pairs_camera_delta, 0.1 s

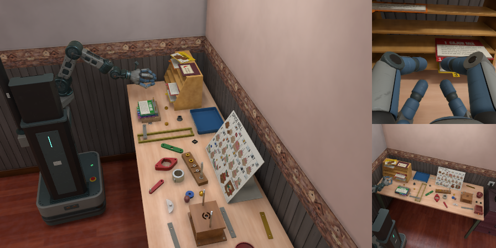R -231 -312 2110, 95 14 29, -7 97 -21, 38, tips 0 -29 157, 29 0 157, 0 28 157, -28 0 157. Base. Camera 1184, 1 -79 -61

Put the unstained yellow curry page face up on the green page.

position x=+3 y=+27 z=-15 rotation rx=+2.1 ry=+5.2 rz=-0.6 grip=+1 thumb thumb_x=+0 thumb_y=+1 thumb_z=+0 index index_x=+0 index_y=+0 index_z=+0 middle middle_x=+0 middle_y=+1 middle_z=+0 ring ring_x=+0 ring_y=+0 ring_z=+0 | base forward=+0 left=+0 turn_left=+0.0
